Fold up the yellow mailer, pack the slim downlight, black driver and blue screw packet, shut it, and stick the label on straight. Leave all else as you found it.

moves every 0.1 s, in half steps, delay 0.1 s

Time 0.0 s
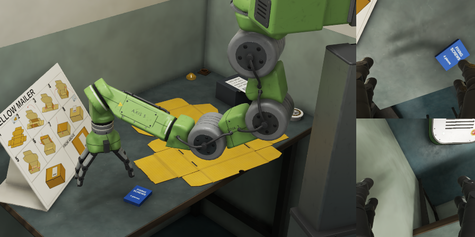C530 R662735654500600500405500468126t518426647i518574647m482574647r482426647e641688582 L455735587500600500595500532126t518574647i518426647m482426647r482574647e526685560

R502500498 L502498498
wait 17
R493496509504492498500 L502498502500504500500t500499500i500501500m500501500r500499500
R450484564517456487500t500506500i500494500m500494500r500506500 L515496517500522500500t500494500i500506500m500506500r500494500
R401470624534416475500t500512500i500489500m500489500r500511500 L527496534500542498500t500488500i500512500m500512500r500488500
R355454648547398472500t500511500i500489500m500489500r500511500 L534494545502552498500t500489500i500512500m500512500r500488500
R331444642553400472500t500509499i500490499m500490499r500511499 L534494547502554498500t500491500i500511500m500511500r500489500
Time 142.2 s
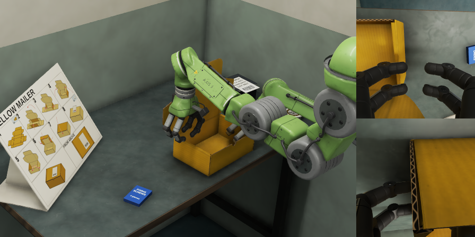C530 R557757677458586528432491427005t519490629i518510629m482510629r482489629e645706612 L512729630500600501428501430023t518519631i518481631m482480631r482519630e561676570

hold
hold
hold
B506503500
B518509500
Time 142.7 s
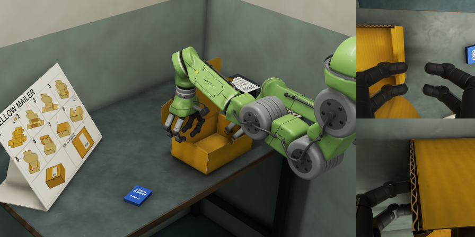C530 R557757677458586528432491427005t519490629i518510629m482510629r482489629e645706613 L512729630500600500429500430023t518519631i518481631m482480631r482519630e561676571

L498502500 B531516500
B539520500
B540520500
B535517500
B524512500
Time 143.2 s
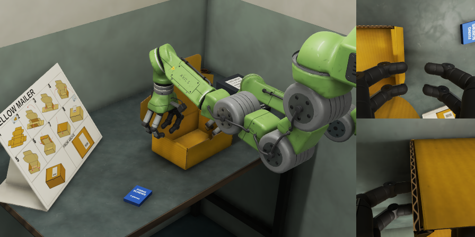C530 R536757685458586528432491427005t519490629i518510629m482510629r482489628e625706620 L491731637501600500429500430023t518519631i518481631m482480631r482519630e541676578

hold
hold
hold
hold
hold
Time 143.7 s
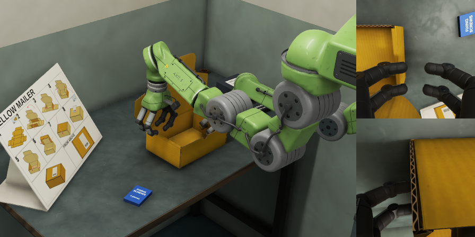C530 R536756685458586528432491427005t519490629i518510629m482510629r482489629e623706620 L491729637499600500429500430023t518519631i518481631m482480631r482519630e539676578

hold
hold
hold
hold
hold
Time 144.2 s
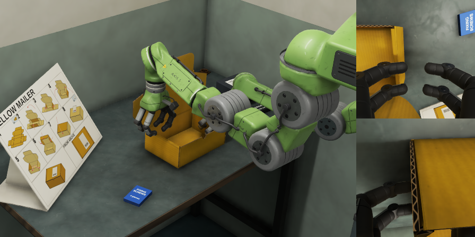C530 R535757685458586528432491427005t519490629i518510629m482510629r482489629e623706620 L490729638500600500429500430023t518519631i518481631m482480631r482519630e539676578

R502498498500500500500t500515489r500525482
Rt500508495i500487492m500486491r500513493
Rt499500500i500499500m500499500r500501500
Rt500499500i500501500m500501500r500499500
Rt500498500i500502500m500502500r500498500
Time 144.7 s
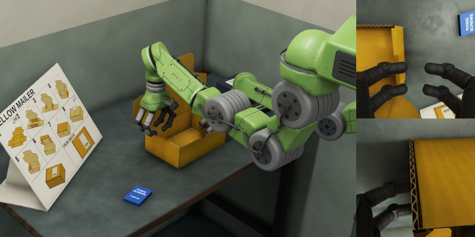C530 R535756685458586528432491427007t518489629i518511630m482511630r482489629e623706620 L490729638500600500429500430023t518519631i518481631m482480631r482519630e539676578

R502500500t500498500i500502500m500502500r500498500
Rt500497500i500503500m500503500r500497500
Rt500492500i500508500m500508500r500493501
Rt500493501i500507501m500508500
Rm500505500r500495501
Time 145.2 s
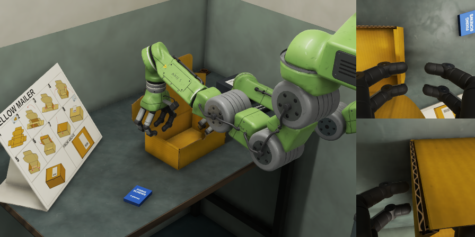C530 R535757685458586528432491427019t519482629i518517630m482517630r482484630e623706620 L490729638500600500429500430023t518519631i518481631m482480631r482519630e539676578

hold
hold
hold
R500488500495500494500
R500470502487502483500
R498456504482504474500
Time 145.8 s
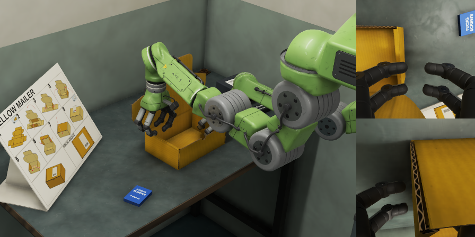C530 R535756685460587527432491427025t519479630i518520630m482520630r482480630e622705621 L490729638500600500429500430023t518519631i518481631m482480631r482519630e539676578

R500454502480504470500
R500452502480502470500
R498450502480502472500
R498448502482502472500
R498450502482500472500
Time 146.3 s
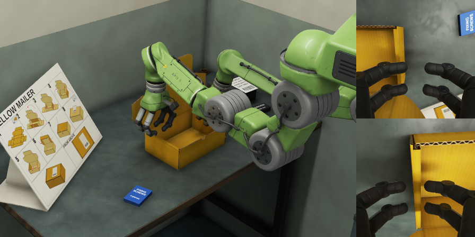C530 R535745686482598513429496430025t519480630i518520630m482520630r482480630e608691631 L490729638500600500429500430023t518519631i518481631m482480631r482519630e539676578

R515442507484500477500
R543428518485500483500
R546438520491500489500
R527468510
hold
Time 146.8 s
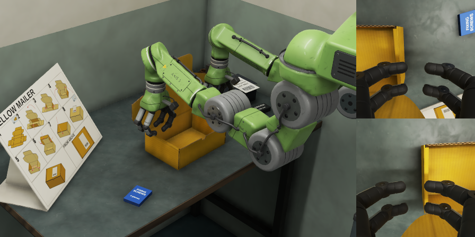C530 R542730689500600500428500430025t519480630i518520630m482520630r482480630e601675639 L490729638500600500429500430023t518519631i518481631m482480631r482519630e539676578

R502498498
hold
Lt500502503i500497503m500498503r500503504
Lt500514511i500485511m500485511r500515512
Lt500535517i500465517m500465517r500535517
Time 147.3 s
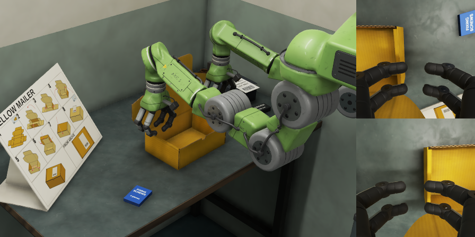C530 R542730689500600500428500430025t519480630i518520630m482520630r482480630e601675640 L490730638500600500429500430024t518520631i518480632m482480631r482519631e539676578

Lt500546512i500455512m500455512r500545512
Lt500537504i500461504m500461504r500539504
Lt500522499r500523499
hold
Lt500503499i500497499
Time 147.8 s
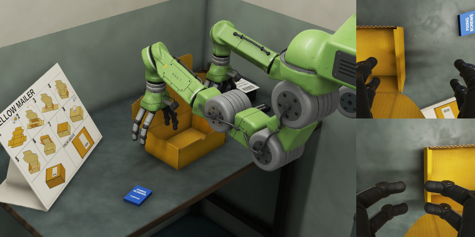C530 R542730689500600500428500430025t519480630i518520630m482520630r482480630e601675639 L490729638500600500429500430126t518571647i518429647m482429647r482571647e539676578

Lm500499500
Rt500497503i500503503m500503503r500497503
Rt500486511i500515512m500515512r500484512
Rt500468517i500535517m500535518r500465518
Rt500459513i500544513m500544513r500456513
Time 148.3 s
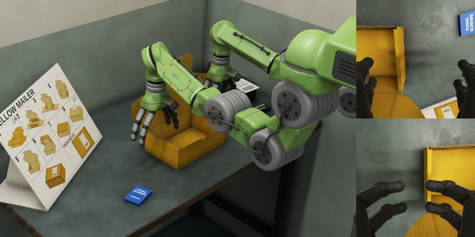C530 R542730689500600500428500430034t519475635i518524635m482525635r482476635e601675639 L490729638500600500429500430126t518574646i518426646m482426647r482574647e539676578

Rt500466505i500538504m500537504r500463504
Rt500477499i500522498m500522498r500478498
hold
Ri500503499
Rm500501500
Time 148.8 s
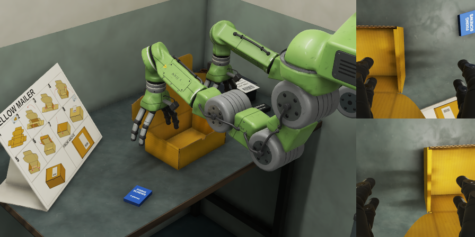C530 R542730689500600500428500430126t519427647i518573647m482573647r482427647e601675639 L490729638500600500429500430126t518574646i518426646m482426647r482574647e539676578

R524502500500512500500t500510500i500494500m500494500r500505500 L502500482500512500500t500494500i500505500m500505500r500495500
R570506504502538500500t500513500i500488500m500488500r500511500 L502504448500540500500t500489500i500511500m500511500r500489500
R610512509504560500500t500511500i500488500m500488500r500512500 L501508418500562500500t500488500i500512500m500511500r500489500
R625512515504568500500t500505500i500497500m500496500r500505500 L500512408500570500500t500490500i500511500m500510499r500490499
R622514524504570500500t500505501i500488502m500488502r500512502 L494516409500572500500t500494500i500511500m500510499r500490499
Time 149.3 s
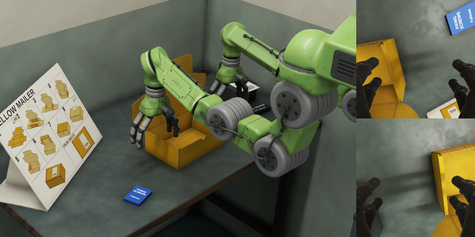C530 R554731690500600501414501449109t519438647i518563647m482563647r482437647e610678636 L489731629500600500414500449112t518563647i518436647m482436647r482564647e541681572

R617518538502570500500t500495500i500498500m500498500r500501500 L483522414500572500500t500496500i500511500m500511500r500489500
R612520550502570498500t500499499i500497499m500497499r500502499e546516504 L473528419498570500500t500496500i500504500m500505500r500495500e500520476
R610520553502570498500t500501499r500499499 L465532421498570500500t500494500i500504500m500505500r500495500
R610520553502568498500t500509501i500488501m500488501r500512501 L462532423498572500500t500501500i500505500m500505500r500495500
R610518553504568498500t500524501i500466499m500466499r500535499 L464534423500572500500t500489501i500524499m500524499r500476499
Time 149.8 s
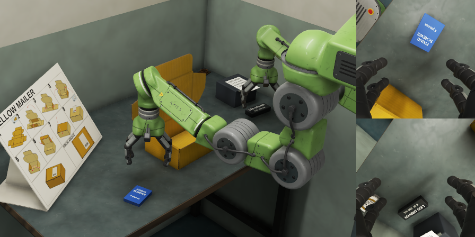C530 R584736701501600504400501509102t519439647i518557647m482557647r482442647e625682634 L484737607500600500401500511091t518554647i518448647m482448647r482552647e543689559

R610516553504568498500t500500499i500502500m500503500r500498500 L471526437500558502500t500499500i500501500m500501500r500499500
R610518551504568498500t500493499i500513499 L485514465500532502500t500497500i500495500m500495500r500505500
R591514542504556498500m500520499r500480499 L497502490
R550506524504530498500
hold
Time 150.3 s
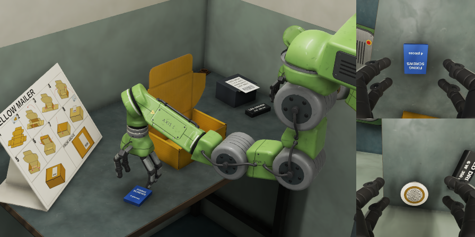C530 R611740714504600504422500563097t519443647i518555647m482555647r482445648e634683638 L478742595500600501413500549083t518550647i518452647m482452647r482548647e542695554

hold
R498498496
R500498496500500500500e498516502 Le492516505
Le492516505
Le494512503
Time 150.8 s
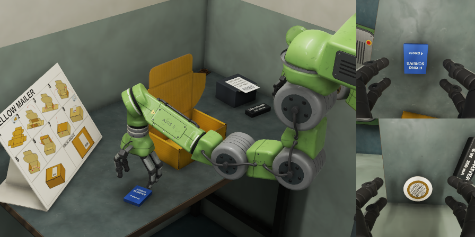C530 R613740715505600505425500566100t519442647i518558647m482558647r482442647e634684639 L478742595500600500413500549084t518550647i518450647m482450647r482550647e542696554

R504504502t500504500i500498500m500498500r500501500 L502504498t500496500i500502500m500502500r500498500e498502502
R516540519t500507500i500495500m500495500r500504500 L500536496t500494500i500504500m500505500r500495500
R531578541t500506500 L499572494500502500500i500505500
R531588539t500503500i500495500m500495500r500504500 L501582494i500505500m500505500r500495500
R518566526i500495500m500495500r500504500 L500562496i500505500m500505500r500495500
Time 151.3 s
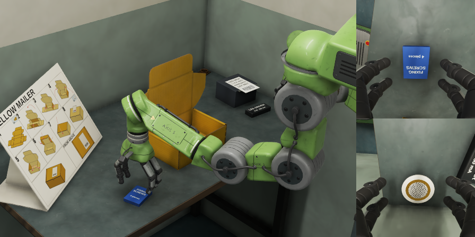C530 R617751720505600504425501566090t519448647i518554647m482554647r482446647e635689644 L478752594500600500413500549075t518545647i518454647m482454647r482546647e543701554

R507536509i500495500m500495500r500504500 L500534498i500505500m500505500r500495500
Rt500501500i500495500m500495500r500504500 L500512496t500498500i500505500m500505500r500495500
R502498496t500503500i500495500m500495500r500504500 Lt500496500i500505500m500505500r500495500
Rt500503500i500495500m500495500r500504500 Li500505500m500505500r500495500
Rt500504500i500495500m500495500r500505500 Lt500495500i500505500m500505500r500495500
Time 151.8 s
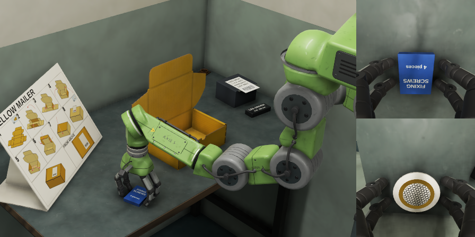C530 R618758722505600505425500566082t519449647i518547647m482547647r482451647e635691645 L478758594500600500413500549066t518543647i518460647m482461647r482539647e543703553

Rt500503500i500495500m500495500r500505500 Lt500495500i500505500m500505500r500495500
Rt500504500i500495500m500495500r500505500 Lt500495500i500505500m500505500r500495500
Ri500495500m500495500r500505500 Lt500494500i500505500m500505500r500495500
Rt500503500i500495500m500495500r500505500 Lt500494500i500505500m500501500r500500499
Rt500504500i500495500m500495500r500505500 L502498498t500499500i500502500m500502500r500498500
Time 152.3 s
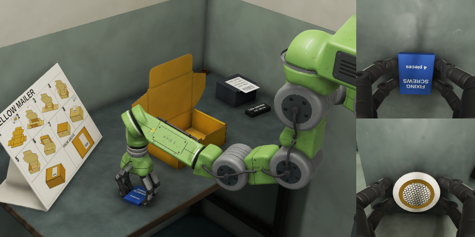C530 R618758723505600505425500566070t519455647i518540647m482540647r482457647e635691645 L478758594500600500413500549054t518535647i518466647m482466647r482534647e543703553

Rt500504500i500495500m500495500r500505500 L502488498t500495498i500508498m500509498r500491498
Rt500505500i500495500m500501500r500505500 L500474498t500490497i500515496m500515496r500484497
Rt500505500i500495500m500502500r500505500 L500444498t500487497i500519496m500519496r500481496
Rt500505500i500499500r500501500 L502420498i500518496
Rt500505500 L502434498i500517496
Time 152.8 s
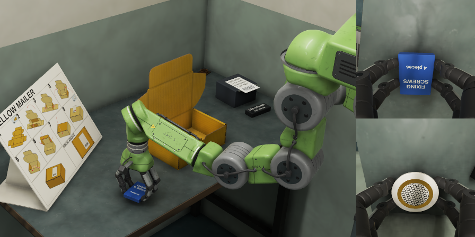C530 R618758723505600505425500566058t519461647i518535647m482537647r482463647e635691645 L478753594500600500413500549050t518533646i518468646m482468646r482533646e543701553

Rt500502499i500496499m500496499r500504499 Lm500517496
Rt500506499i500488498m500489499r500511498 L500496498
Rt500510498i500481496m500483497r500517497
R500486498t500511498i500481496m500484498r500517497
R500472498i500485497m500490498r500512498
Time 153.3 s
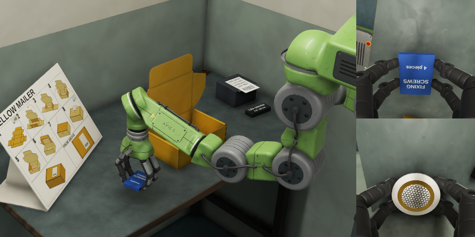C530 R618758723505600505425500566048t519466646i518530646m482531646r482470646e635691645 L478745594500600500413500549050t518533646i518468646m482468646r482533646e542698554

R500442498 L502498498
R500418498r500512497
R500432498
R500470498
hold
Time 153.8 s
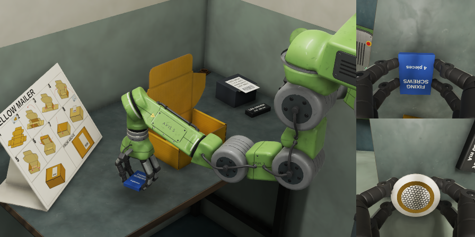C530 R618744723504600506425500566046t519467646i518529646m482530646r482470646e635686644 L478745594500600500413500549050t518533646i518468646m482468646r482533646e542697554

hold
R502498498
hold
R502496496
R502494496
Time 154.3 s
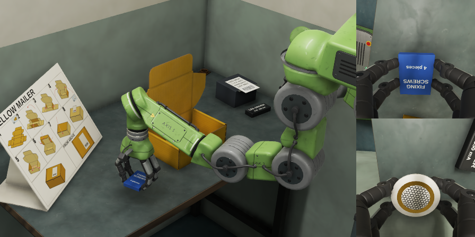C530 R618744723505600505425500566046t519467646i518529646m482530646r482470646e635685645 L478745594500600500413500549050t518533646i518468646m482468646r482533646e542697554

hold
hold
hold
R458488474500478500500 L502476502500470500500
R416480451500454500500 L501454510500442500500
